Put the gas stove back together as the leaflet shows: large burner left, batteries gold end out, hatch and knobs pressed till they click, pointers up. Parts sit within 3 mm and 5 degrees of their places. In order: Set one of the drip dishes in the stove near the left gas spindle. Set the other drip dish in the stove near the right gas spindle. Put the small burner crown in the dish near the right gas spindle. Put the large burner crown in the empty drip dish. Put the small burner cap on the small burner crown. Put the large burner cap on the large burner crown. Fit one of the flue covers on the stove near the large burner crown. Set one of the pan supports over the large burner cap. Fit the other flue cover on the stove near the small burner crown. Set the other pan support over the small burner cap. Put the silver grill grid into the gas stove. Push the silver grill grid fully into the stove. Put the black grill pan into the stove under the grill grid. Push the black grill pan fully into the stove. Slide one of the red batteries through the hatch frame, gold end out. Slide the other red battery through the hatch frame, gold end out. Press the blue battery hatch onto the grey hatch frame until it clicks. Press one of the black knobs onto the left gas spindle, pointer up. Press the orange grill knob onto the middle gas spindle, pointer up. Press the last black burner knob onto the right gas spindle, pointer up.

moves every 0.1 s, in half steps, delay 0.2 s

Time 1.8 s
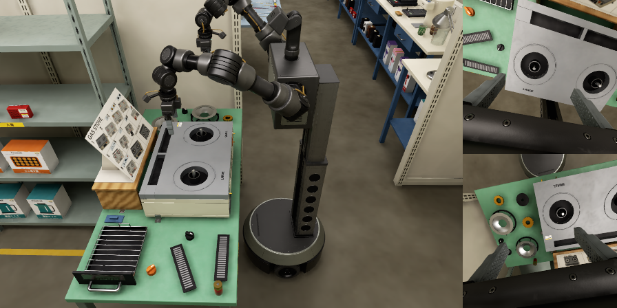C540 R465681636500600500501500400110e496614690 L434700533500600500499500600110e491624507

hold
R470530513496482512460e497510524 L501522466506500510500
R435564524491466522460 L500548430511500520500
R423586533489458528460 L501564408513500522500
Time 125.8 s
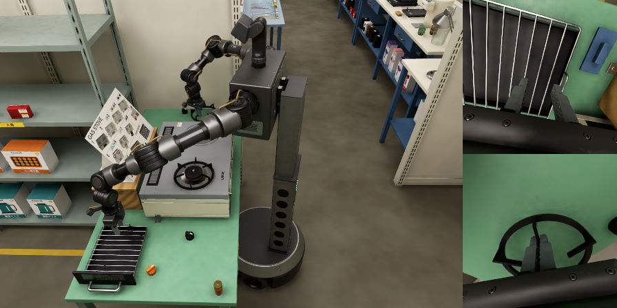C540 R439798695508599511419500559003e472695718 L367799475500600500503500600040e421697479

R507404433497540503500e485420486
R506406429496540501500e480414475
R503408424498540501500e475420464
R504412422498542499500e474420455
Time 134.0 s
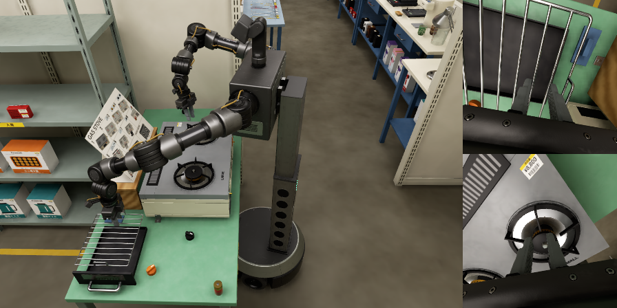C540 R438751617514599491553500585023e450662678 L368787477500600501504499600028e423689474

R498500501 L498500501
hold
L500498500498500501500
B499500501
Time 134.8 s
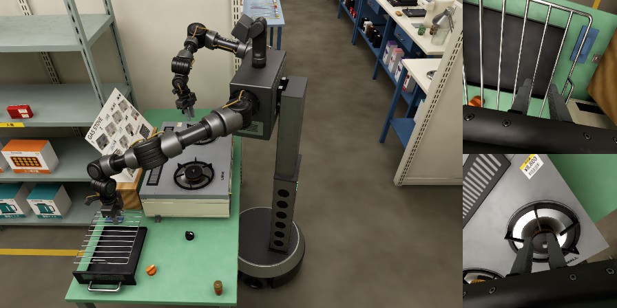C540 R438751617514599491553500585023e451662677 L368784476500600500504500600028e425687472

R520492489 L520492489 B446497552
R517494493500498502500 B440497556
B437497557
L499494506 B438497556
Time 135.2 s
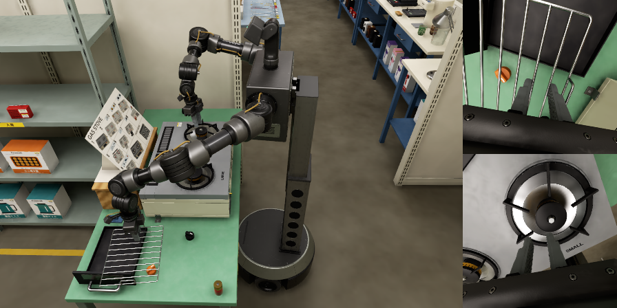C540 R449751603515599493544500590023e458662661 L395785455501600500493500600028e458687454

B444497552
B452498545
B462498534
R498500502 L496500502 B476499522
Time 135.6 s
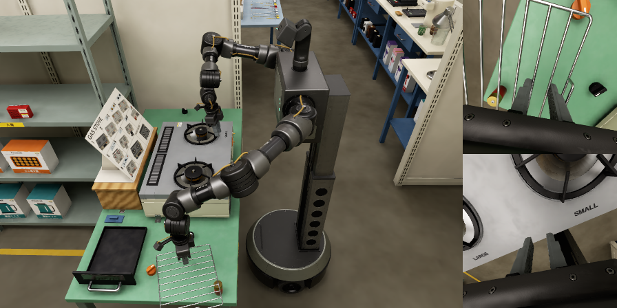C540 R478750580516599496525500597023e471662641 L453784425499600500475500597028e506687438

B489499509
R487504507 L485500507 B492500500
L485502507 B484500495
B472500492
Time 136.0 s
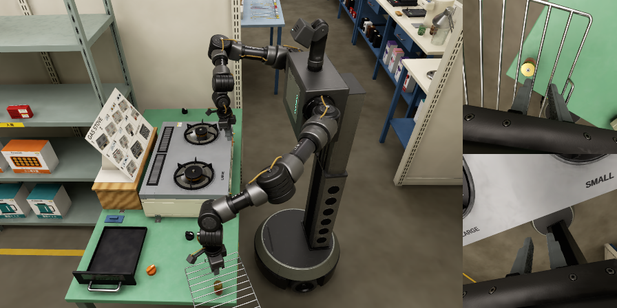C540 R491750573515599497518500598023e479662633 L477784416499600501467499595028e528687433

B460500489
B449500486
B441500484
B436501482
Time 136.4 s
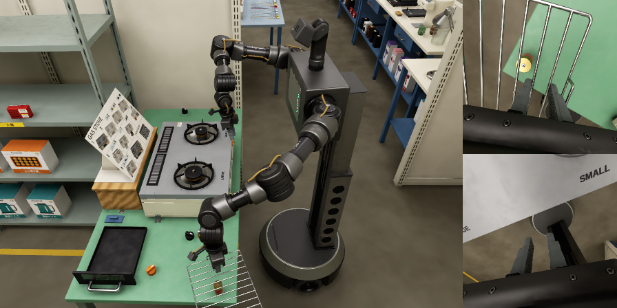C540 R494752575517598497520500598023e491662637 L478785419501600500469500595028e537687435

B435501481
R494502504500502500500 B436501482
B439501484
B447501486
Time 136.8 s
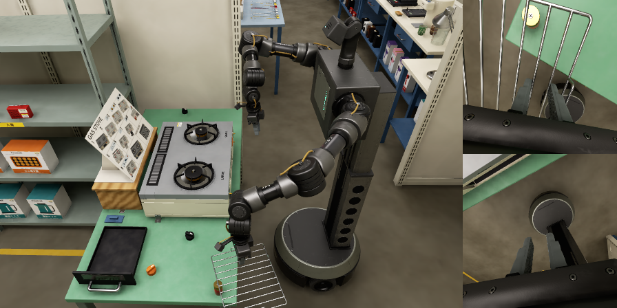C540 R529749582515599496525500597023e520662643 L503783427499600500474499597028e556687440

B455500489
B466500492
B477500493
B489500495
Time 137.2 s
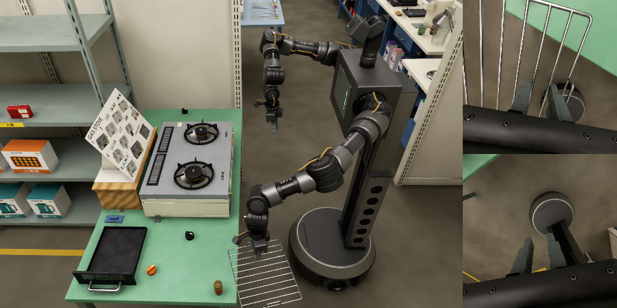C540 R548751586516599495529500596023e546662648 L516785432500600500478500598028e573687444

hold
hold
hold
hold
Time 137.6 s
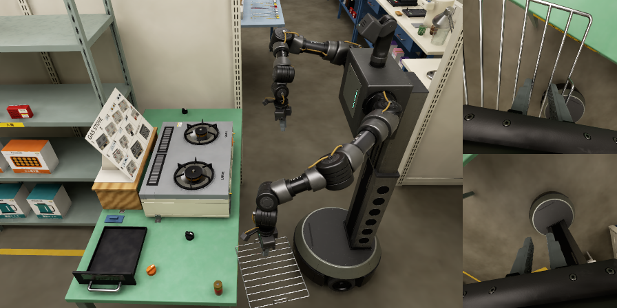C540 R557750588515599495531500595023e554662650 L523784435499600500480500598028e577687445

hold
hold
hold
hold
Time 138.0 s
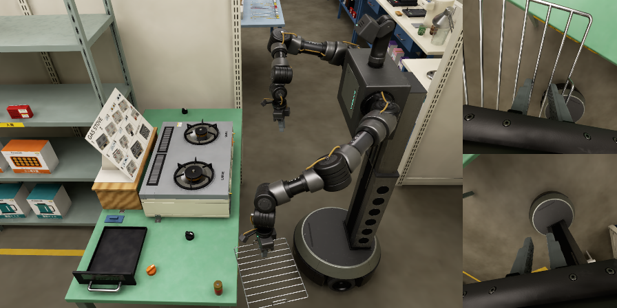C540 R556751588516599495531500595023e553662649 L522784434500600500479500598028e577687445

hold
hold
R507498536500500502500 L537502521498514500500
R511500572500500504500 L568508541498528500500
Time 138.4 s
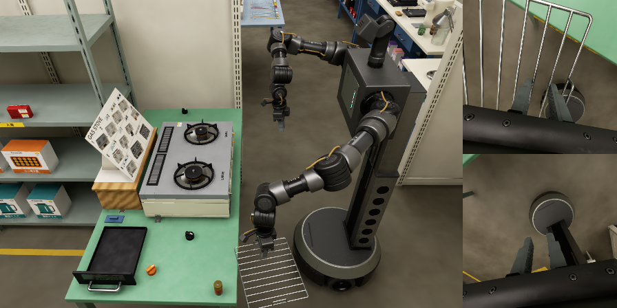C540 R556751588516599495530500595023e553662649 L522785434500600500479500598028e577687445

R511500592500500506500 L580510557500536500500
R512500594500500506500 L575508567500536500500
R511500592500500504500 L567510572500536500500
R509500590502500504500 L561512576500536498500
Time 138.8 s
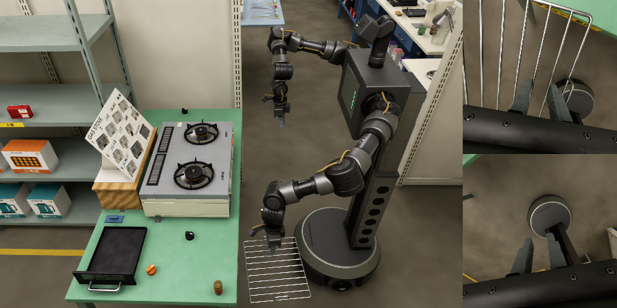C540 R558751599513599495530501595023e554662660 L533786441500600500495500600028e586686438

R509500588502500504500e529488579 L553512580500534498500e510498496
R509500580500500504500 L549510584500534500500e496498502
R506500554500500504500 L545508586500536500500e486500509
L541508588500536500500
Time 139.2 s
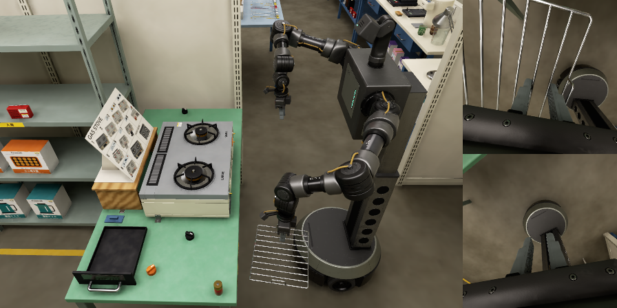C540 R559751615510599496531501595023e559661677 L544789454500600500518500598028e592686434

L535508589500534500500
L531508589500534498500
L527508591500536498500
L524506595500536500500e442508546
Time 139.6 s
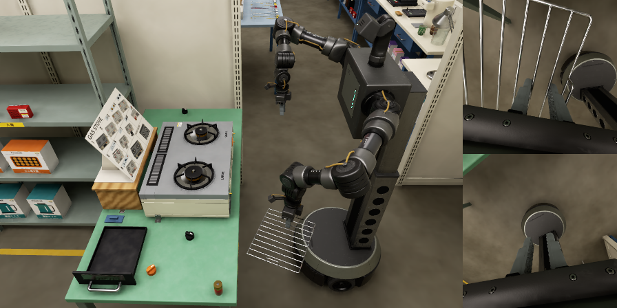C540 R561751624508600496531502595023e562660684 L554791475499600500545501590028e588687437

L522504597500534500500e438508552
L520504597498536500500e432512563
L516506595498536500500e433516571
L512506596500536500500e435516577
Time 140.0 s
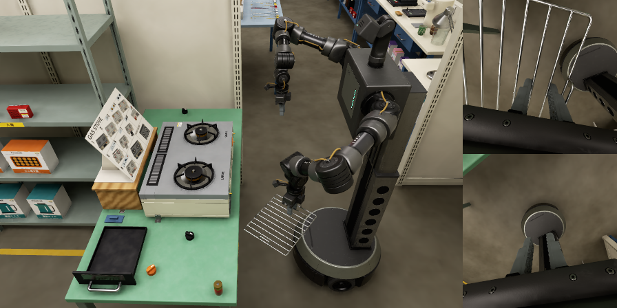C540 R560751624508600496531501595023e562660683 L559792493500600500565500576028e577689445

L510506596500534500500e437514580
L508506598500534502500e439514588
R502498502 L502504598500536502500e444510596
L500504600500536502500e448506600
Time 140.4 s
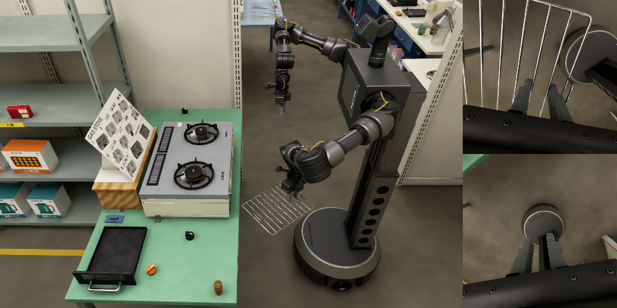C540 R560751624508600496531501595023e562660683 L562794513501600500582500557028e563693461

L496504598500536500500
L490506596500534500500
L484506595500534502500
L477506593500534502500
